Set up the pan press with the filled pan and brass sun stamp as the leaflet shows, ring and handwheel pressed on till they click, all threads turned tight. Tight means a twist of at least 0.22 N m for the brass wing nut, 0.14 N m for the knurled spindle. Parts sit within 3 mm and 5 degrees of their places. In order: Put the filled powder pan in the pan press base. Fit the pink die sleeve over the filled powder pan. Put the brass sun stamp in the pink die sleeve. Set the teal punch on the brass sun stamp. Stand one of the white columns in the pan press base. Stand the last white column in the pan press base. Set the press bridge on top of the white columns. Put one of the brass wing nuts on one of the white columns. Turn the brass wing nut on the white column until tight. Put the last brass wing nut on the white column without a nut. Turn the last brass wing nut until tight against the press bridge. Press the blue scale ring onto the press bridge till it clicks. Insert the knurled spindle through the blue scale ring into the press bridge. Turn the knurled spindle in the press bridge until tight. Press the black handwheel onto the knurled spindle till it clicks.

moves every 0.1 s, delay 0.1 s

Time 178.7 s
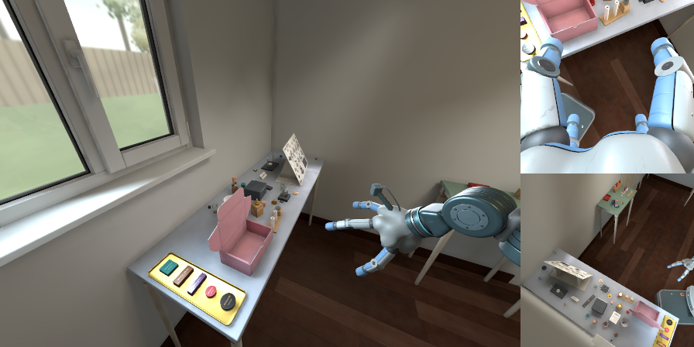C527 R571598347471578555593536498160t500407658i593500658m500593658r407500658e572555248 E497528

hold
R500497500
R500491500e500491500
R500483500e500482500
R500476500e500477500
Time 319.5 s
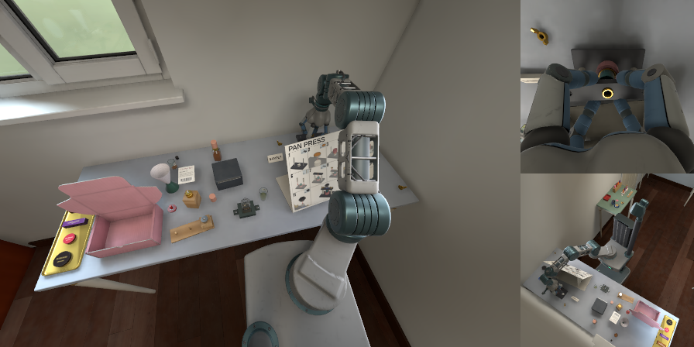C554 R566661424498600500584501445044t500468656i532500656m500530656r470500656e564574356 E494554

Ri466497482m502467482r534497481
Ri466497482m502467482r534497481
Ri466497482m502467482r534497481
R500500500t500516494i474498488m501475488r526498487
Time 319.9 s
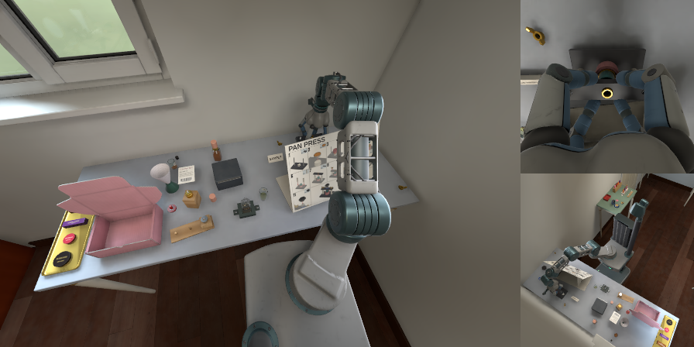C554 R566661424500600500584500445044t500467656i532500656m500530656r470500656e563574355 E494554

Rt500506499i491499497m500491497r509499497
Rt500499500i501500500m500501500r499500500
Rt500498500i502500500m500502500r498500500
hold
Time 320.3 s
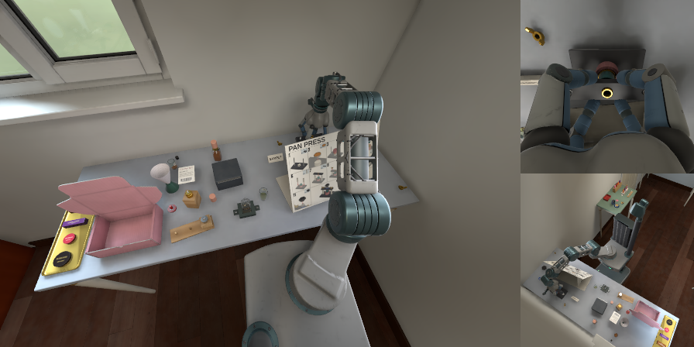C554 R566661424500600500584500445049t500465657i535500656m500533657r467500657e563574356 E494554

hold
R500499500t500501499
R500494500r501500499
R500489500i499500499
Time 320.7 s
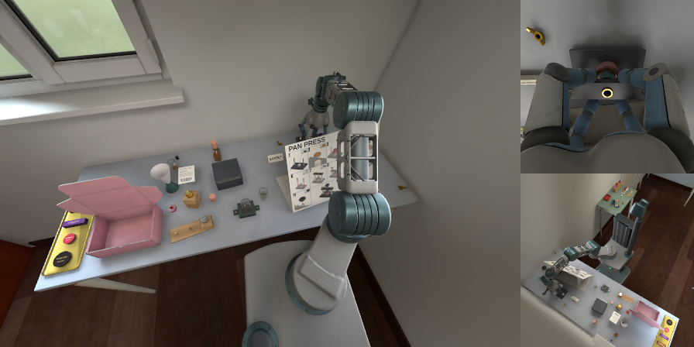C554 R566661424500600500584500445050t500464656i536500656m500533657r467500657e563574356 E494554

R500487500i498500499r502500499
R500489500t500501500i499500500m500502500r498500500
R500493500t500499501i501500501m500503501r496500501
Ri502500502m500504501
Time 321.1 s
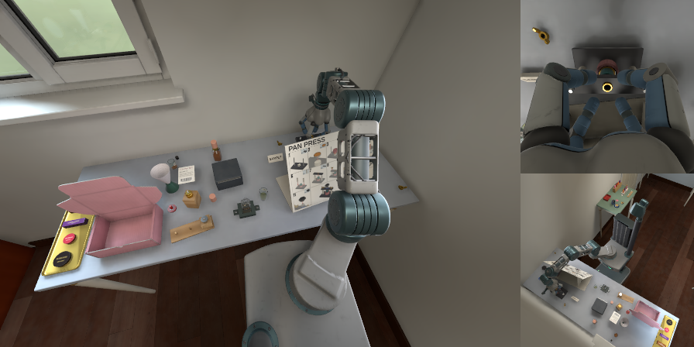C554 R566656425500600500584500445049t500465656i534500656m500534656r467500656e563572355 E494554

Rt500498501i502500501r497500501
Ri502500501
Rt500499501
R499499500500498500500t500510501i488500500m500488500r512500500
R497497500500495500500t500511500i488500500
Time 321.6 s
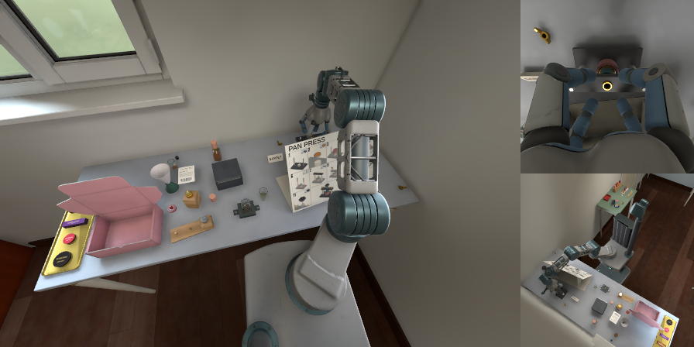C554 R566656425500600500585500447044t500469658i531500658m500531658r469500658e563572355 E494554

R495495501500491500500t500512500i488500500m500488500r512500500
R492492502500486500500t500511496i484500494m500485494r516500494
R490490503500483500500t500503500i497500500m500497500r503500500
R489489503500481500500t500512494i481500491m500482491r519500491
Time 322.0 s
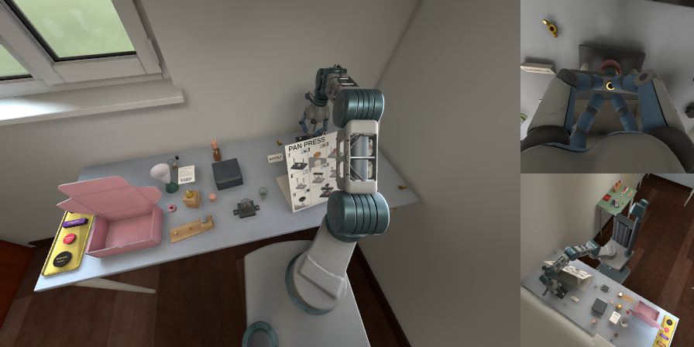C554 R562652426500600500594500465021t500479656i519500655m500519655r481500655e561572355 E494554

R490489503500481500500t500497502i503500502m500503502r497500502
R490490503500481500500t500496502i506500503m500505503r494500503
R489491503500480500500
R488493503500480500500
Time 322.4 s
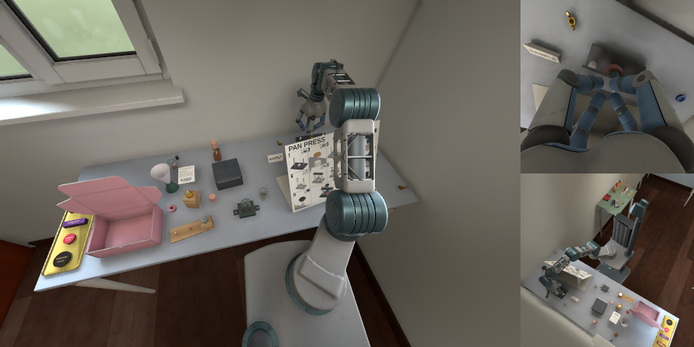C554 R559649427500600500600500490024t500478657i521500657m500520657r480500657e559571355 E494554

R487495504500480500500e495505503
R487497504500481500500e495506503
R487499504500481500500m500501500e494505503
R486500503500481500500e493504504
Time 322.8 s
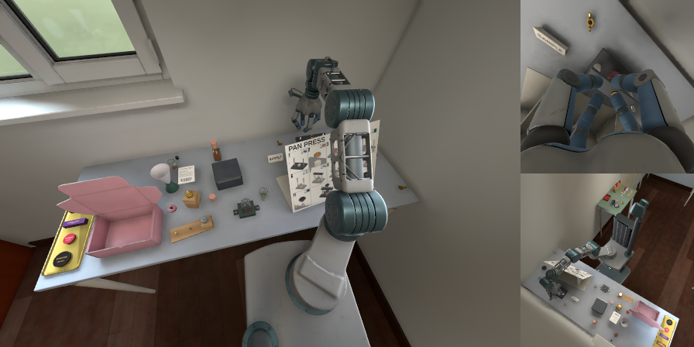C554 R552647428500600500597500522026t500477657i522500658m500522657r478500658e557573357 E494554

R485501504500480500500
R485502504500480500500
R485503504500481500500
R485503504500481500500
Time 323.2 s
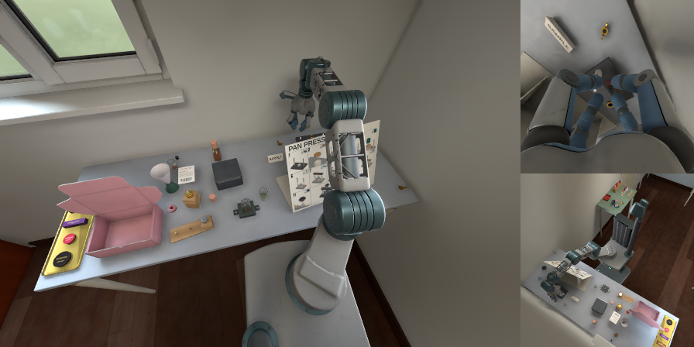C554 R547648430500600500589500546026t500477657i522500658m500522657r478500658e553575358 E494554

R485502504500481500500
R486503504500481500500
R486504504500480500500
R487505504500480500500
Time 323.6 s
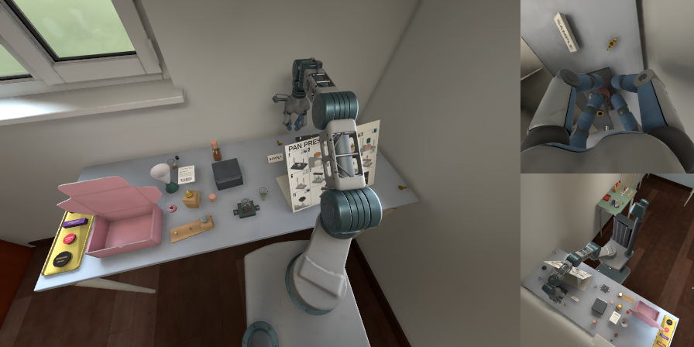C554 R540650432500600500569500572026t500477657i522500658m500522657r478500658e550577360 E494554

R488506504500481500500
R489508503500481500500
R490509503500481500500
R490510503500480500500e495510504
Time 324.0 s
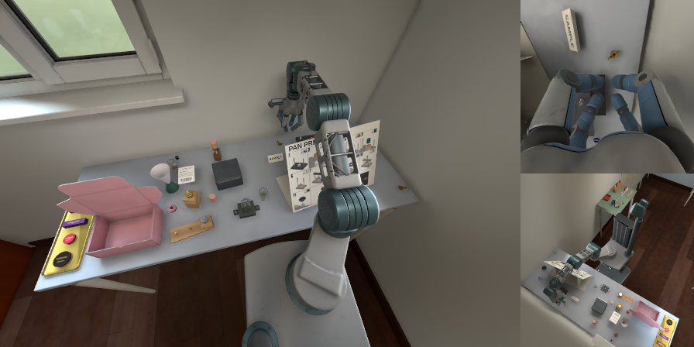C554 R536652433500600500550500587026t500477657i522500658m500522657r478500658e547580362 E494554

R490512503500480500500e496511502
R491513502500481500500
R491512502500481500500
R491512502500481500500
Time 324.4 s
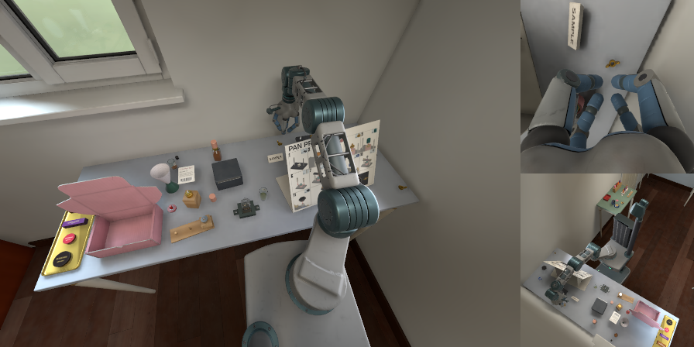C554 R532658435500600500519500598026t500477657i522500658m500522657r478500658e544584364 E494554

R491515503501481500500
R492520502501483500500
R494522501500488500500
R497522501500494500500
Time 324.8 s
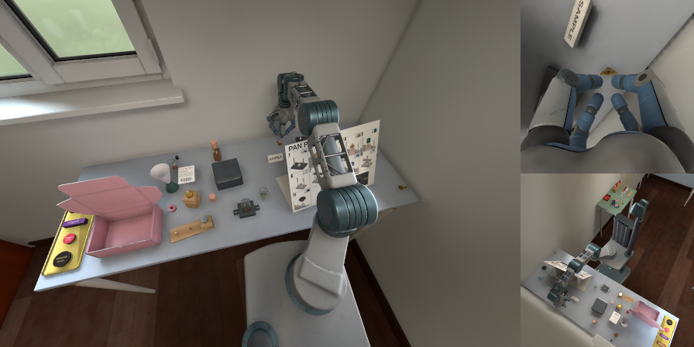C554 R529666435500600500498500600026t500477657i522500658m500522657r478500658e542588365 E494554

R500516501
R501508500
hold
hold
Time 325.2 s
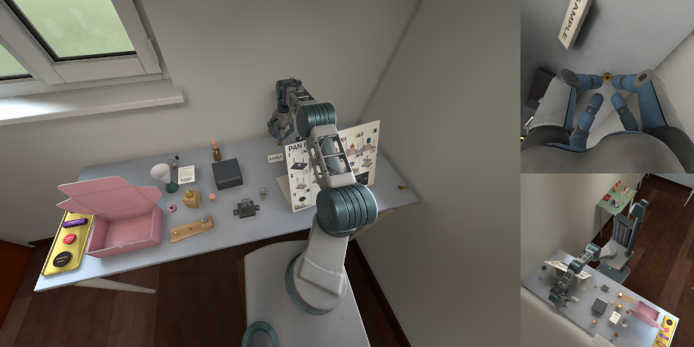C554 R529670436500600500497500600026t500477657i522500658m500522657r478500658e542590366 E494554

hold
R500507500
R500516500
R500523501
R500525500e500515504
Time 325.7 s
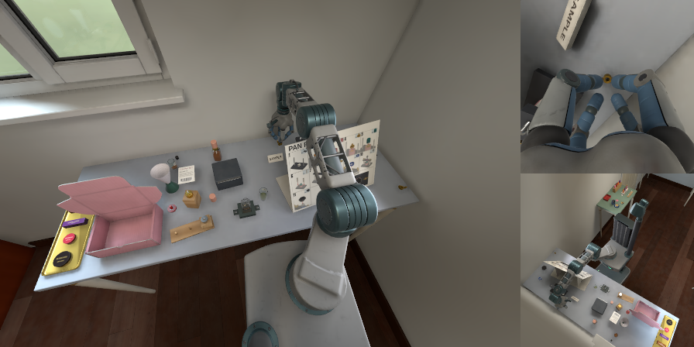C554 R529674436500600500498500600026t500477657i522500658m500522657r478500658e542592367 E494554

R500521500e501514502
R501514500
R500507500
hold
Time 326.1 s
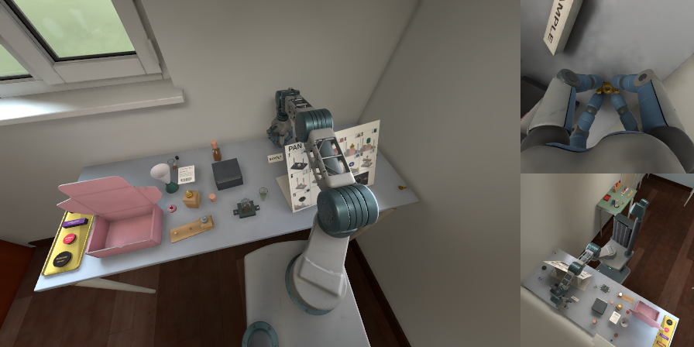C554 R529682436500600500498500600026t500477657i522500657m500522657r478500658e542597368 E494554

hold
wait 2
Rt500504500i495500500m500495500r505500500
hold
Rt500505500i495500500m500495500r505500500
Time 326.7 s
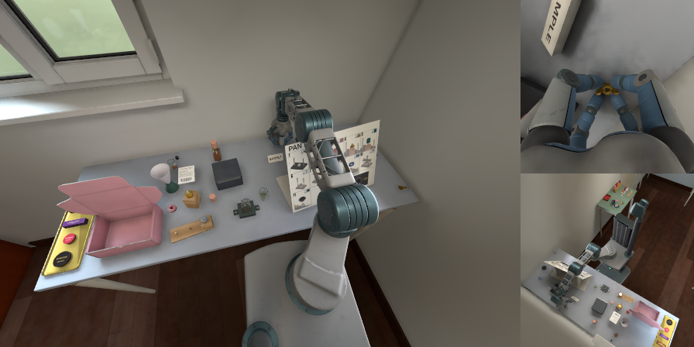C554 R529682436500600500498500600020t500480657i519500658m500519657r481500658e542596368 E494554

Rt500505500i495500500m500495500r505500500
Rt500505500i495500500m500495500r505500500
Rt500505500i499500500m500498500r501500500
Rt500502498i495500497m500496497r505500497
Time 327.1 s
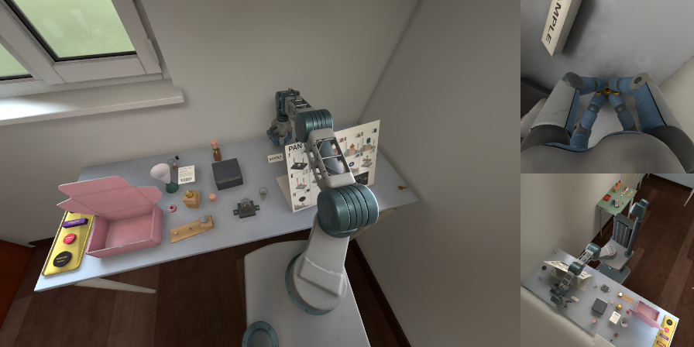C554 R529682436500600500498500600013t500484658i516500658m500517658r484500658e542596368 E494554

Rt500505497i491500495m500491495r510500495
Rt500505497i490500495m500490495r510500495
hold
hold
R500491500500499500500
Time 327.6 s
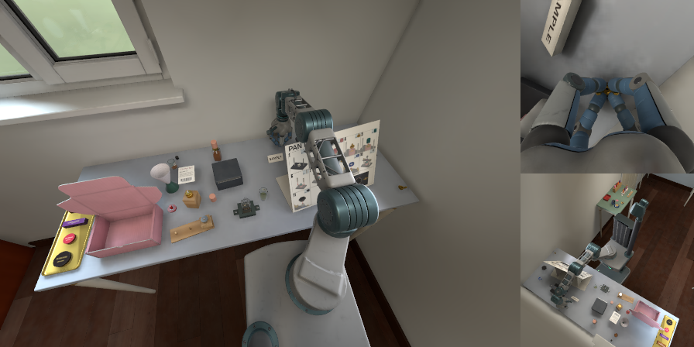C554 R529682436500600500498500600012t500485657i515500657m500515657r485500657e542596368 E494554

R500481500500497500500
R502475499500492500500
R503477498500486500500
R504481498500482500500
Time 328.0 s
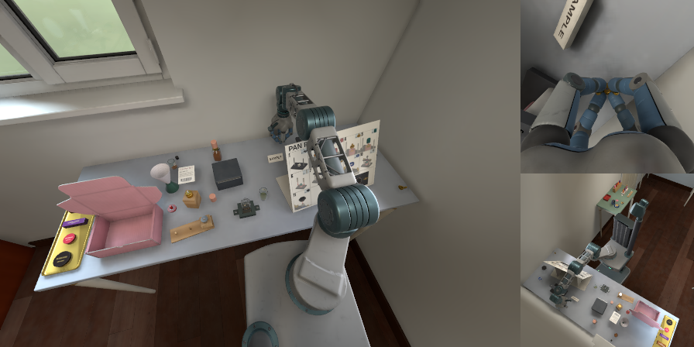C554 R529673435500600500486500599012t500485657i515500657m500515657r485500657e543592366 E494554

R504485498500480500500
R503487498499480500500
R503488498499480500500
R504488498500480500500
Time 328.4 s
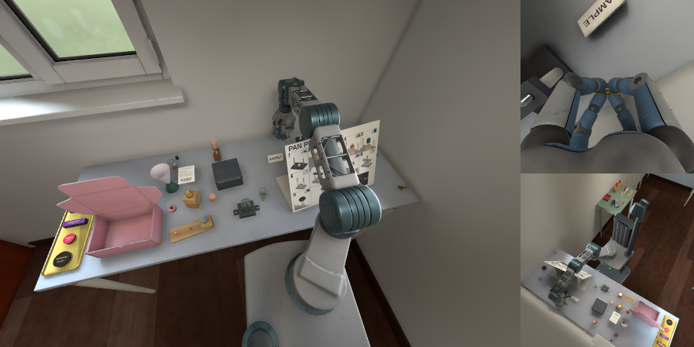C554 R531667434500600500458500591012t500485657i515500657m500515657r485500657e544589365 E494554

R504488497500480500500
R504487498500480500500e505498496
R504488498500480500500
R504489498500481500500
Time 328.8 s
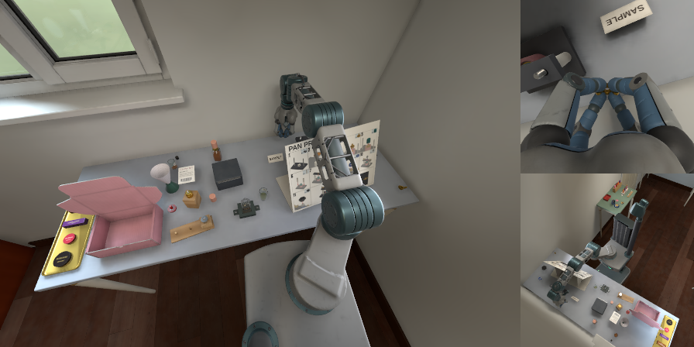C554 R532662433500600500433500575012t500485657i515500657m500515657r485500657e546587363 E494554

R504488497500481500500
R503488497500480500500
R505489497500480500500
R506490497499480500500
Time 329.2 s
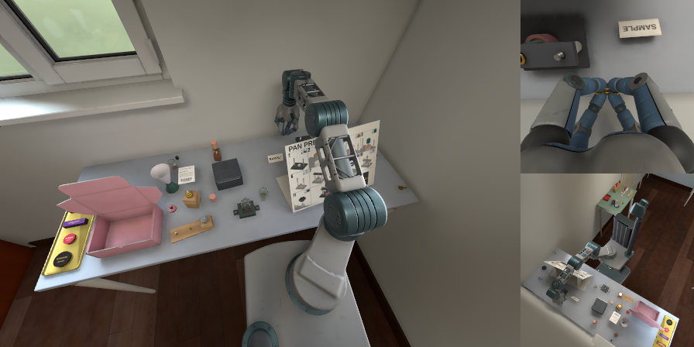C554 R534658432500600500415500552012t500485657i515500657m500515657r485500657e548585362 E494554

R506490497500480500500
R507491496500480500500
R508492494500480500500
R509493494500480500500
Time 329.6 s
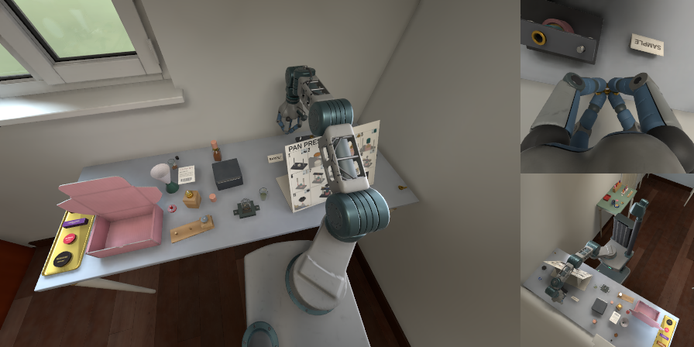C554 R537654430500600500403500525012t500485657i515500657m500515657r485500657e550582360 E494554

R509493494500481500500
R510493494500481500500
R509494495500480500500e508499494
R509494494500480500500
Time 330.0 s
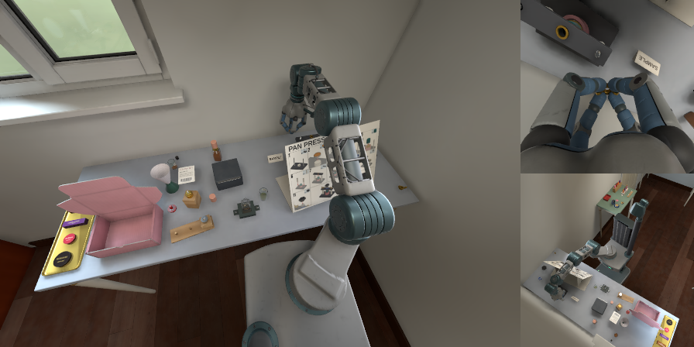C554 R541651428500600500400500497012t500485657i515500657m500515657r485500657e554580357 E494554

R509494494500480500500
R509493494500480500500
R510493494499480499500
R509493494500480499500
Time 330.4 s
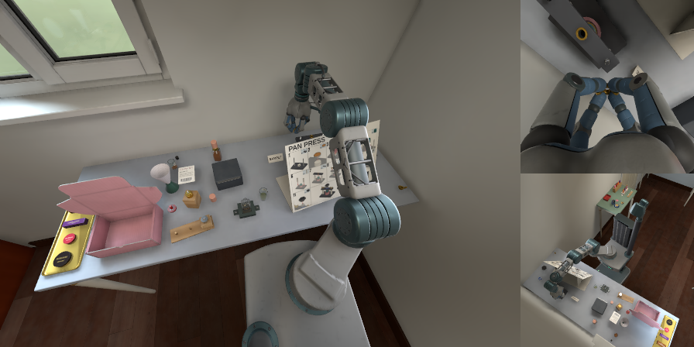C554 R545648425500600500405500468012t500485657i515500657m500515657r485500657e556578354 E494554

R509493495500480500500
R510494494500481500500
R510496494500481500500
R509500494500481500500
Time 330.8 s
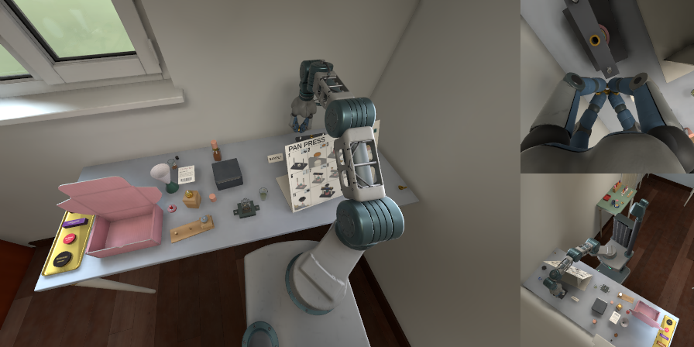C554 R549646423500600500419500442012t500485657i515500657m500515657r485500657e559576351 E494554

R508505495500483500500
R505512497500488500500e505506497
R503516499500493500500
R501511499
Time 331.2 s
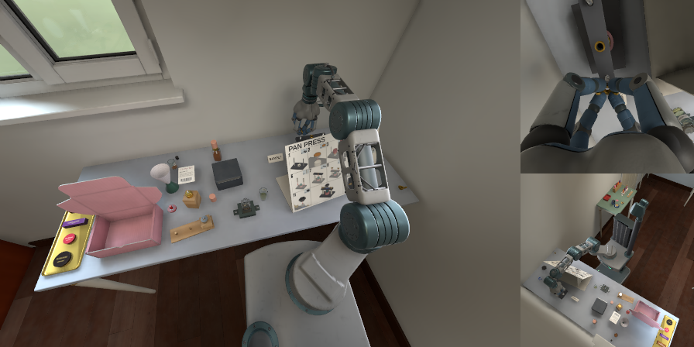C554 R551650422500600500431500428012t500485657i515500657m500515657r485500657e561578350 E494554

R501504500
hold
R500500500
hold
R500502500
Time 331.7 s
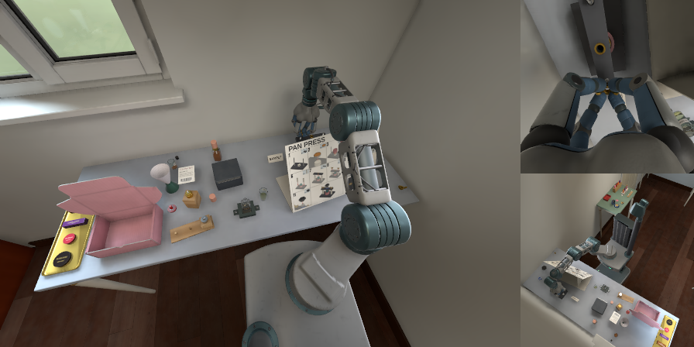C554 R551651421500600500431500427012t500485657i515500657m500515657r485500657e561578350 E494554

R500506501
R500509501
R500508500
R500508500
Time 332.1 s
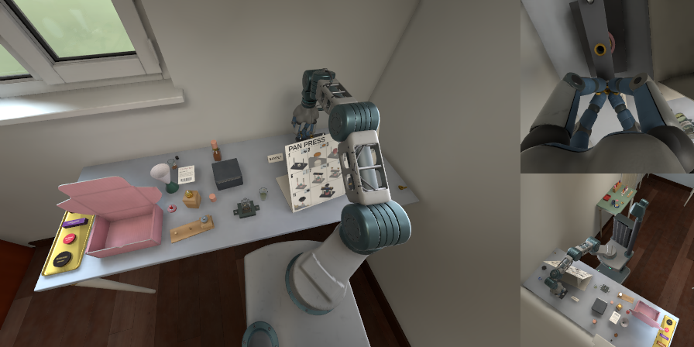C554 R551654422500600500431500428012t500485657i515500657m500515657r485500657e561579351 E494554

R500508500
R500507500
hold
hold
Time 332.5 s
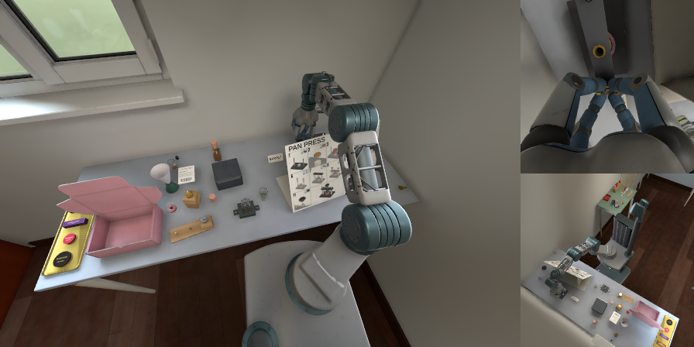C554 R552657422500600501431500428012t500485657i515500657m500515657r485500657e561580351 E494554

R500501500499501500500t500504498i493500497m500494497r507500497
R500500500499506500500t500501499i498500499m500498499r502500499
R500500500500524500500t500499500i501500500m500501500r499500500
R500500500500542500500t500498500i502500500m500502500r498500500
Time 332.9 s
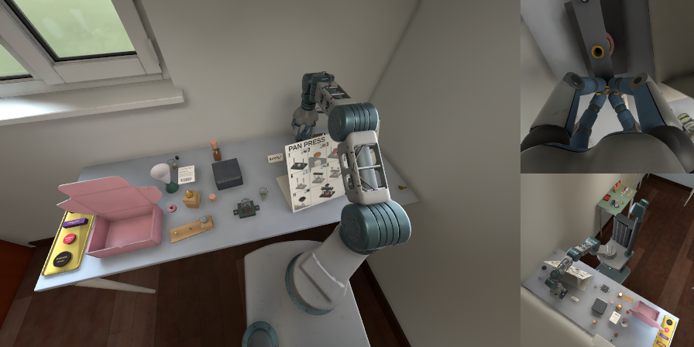C554 R551657422500600500416500445014t500483657i517500658m500517657r484500658e561579351 E494554

R500500500500552500500e500499500
R500500500500555500500
R500500500500555500500
R500500500500555500500
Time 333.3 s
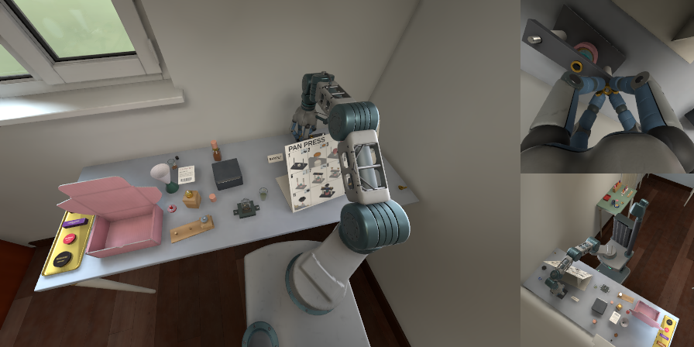C554 R552657422500600500402500521016t500482657i518500658m500518657r482500658e561578351 E494554

R500500500500555500500
R500500500500555500500i500500499e500501500
R500500500500555500500r500500499
R500500500500555500500
